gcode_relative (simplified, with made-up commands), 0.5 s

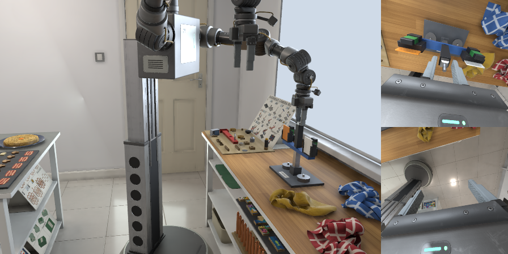R 460 -420 557, 0 0 -100, 48 -88 0, 110. L 655 73 273, 0 0 -100, 48 -88 0, 35. Base. Camera 630 -1441 629, -31 92 -26, 95 32 0

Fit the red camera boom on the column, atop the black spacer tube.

T2 G91 G1 X-39.7 Y46.5 Z59.9
